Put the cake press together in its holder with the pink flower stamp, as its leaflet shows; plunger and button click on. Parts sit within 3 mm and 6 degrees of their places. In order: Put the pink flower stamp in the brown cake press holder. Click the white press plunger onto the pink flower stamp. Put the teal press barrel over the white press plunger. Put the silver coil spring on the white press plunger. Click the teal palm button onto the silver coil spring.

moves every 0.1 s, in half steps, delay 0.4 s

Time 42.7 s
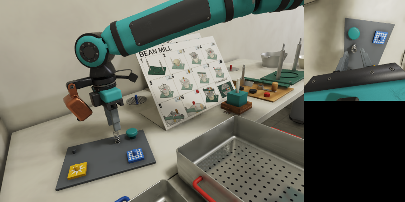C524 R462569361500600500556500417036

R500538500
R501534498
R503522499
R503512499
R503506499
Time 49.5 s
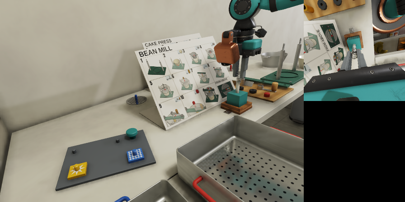C524 R575554402500600500556500417017

R503510499
R503510499
R501512498
R501512498
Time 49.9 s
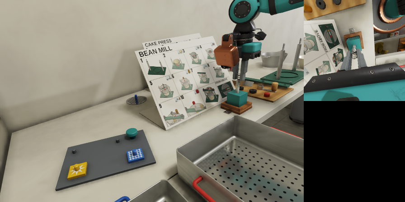C524 R575556402500600500556500417017

R503512499
R502510501
R502510501
R500512500
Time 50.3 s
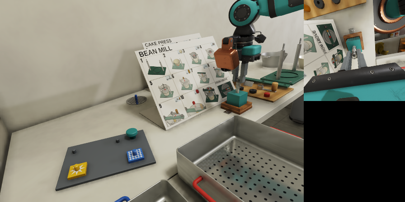C524 R575559402500600500556500417017

R501512498
R503512499
R503508499
hold
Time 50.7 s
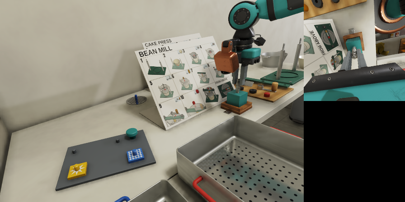C524 R575561402500600500556500417017

hold
hold
R501498498500500500510
hold
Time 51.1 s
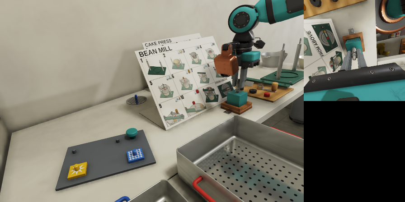C524 R575563402500600500556500417017

hold
hold
hold
hold
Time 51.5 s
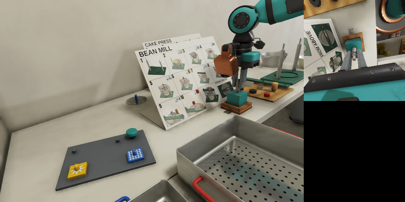C524 R575564402500600500556500417017

R503488499
R503474499
R503454499
R498442499
R483446493
R461460486
R430478474
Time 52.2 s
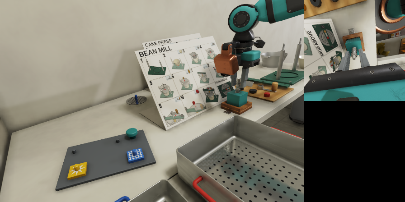C524 R575562402500600500556500417027

R404488464500500500529
R387494457
R381500455
R379502454
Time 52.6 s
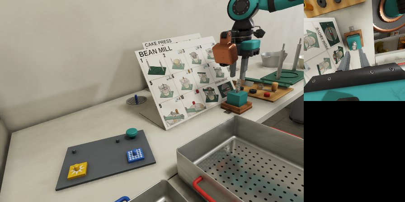C524 R572553401500600500556500417027

R379504454
R379506454
R379508454
R377508453
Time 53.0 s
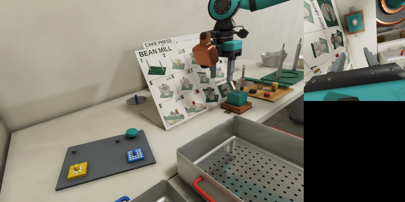C524 R553552394501600501556500417056

R377510453
R377512453
R379514454
R379516454
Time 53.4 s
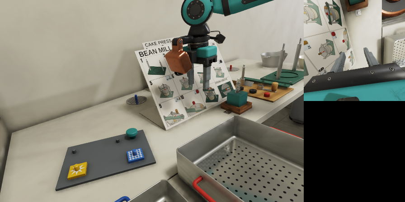C524 R531553386501600501556500417056

R380520455
R380524455
R384528458
R394532460
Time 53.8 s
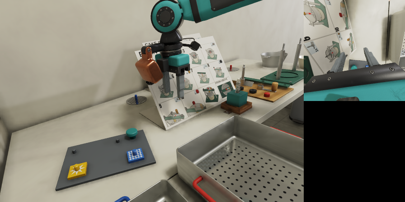C524 R509555378501600501556500417056

R411536467
R441544477
R468548486
R489544495
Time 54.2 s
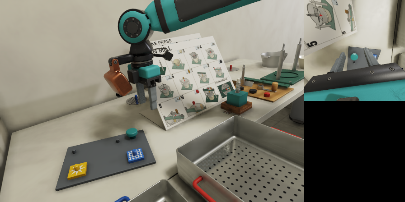C524 R487560370501600501556500417056

R498532499
R501522498
R501512498
hold
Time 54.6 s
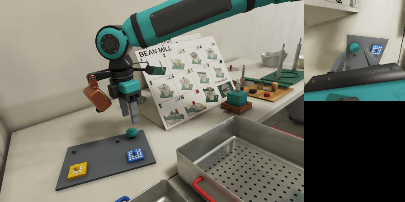C524 R474568366501600501556500417056

R503500499
hold
hold
hold
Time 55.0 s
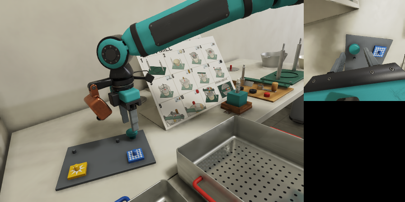C524 R474573365500600500556500417056

R501506498
R501516498
R503526499
R503530499
R503528499
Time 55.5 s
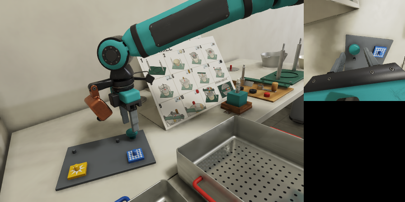C524 R474573365500600500556500417056

R503520499
R500510500
R500504500
R501502498
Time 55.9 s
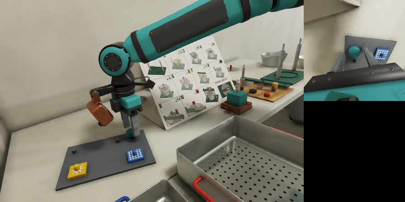C524 R474578366500600500556500417056

hold
R503498499500500500460
R503496499500500500460
R503496499500500500460
